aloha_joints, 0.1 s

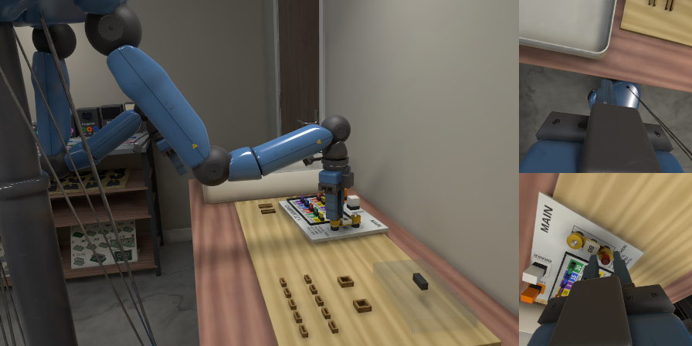R joints 28 24 84 0 -108 48, 519 -451 76, 0 0 -100, -97 -25 0, 29. L joints -30 -14 138 0 -99 0, 359 55 132, 35 -21 -91, -50 -87 0, 0. Torso joints 738. Base. Camera -293 -1116 497, 62 74 -28, 76 -65 -4
[-0.520, -0.251, 2.406, 0.004, -1.736, -0.003, 0.00, 0.492, 0.424, 1.460, 0.001, -1.880, 0.829, 0.31, 0.738, 0.000, 0.000, 0.000]

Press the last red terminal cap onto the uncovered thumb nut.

[-0.520, -0.252, 2.406, 0.005, -1.735, -0.003, 0.00, 0.491, 0.431, 1.489, 0.016, -1.906, 0.766, 0.31, 0.738, 0.000, 0.000, 0.000]
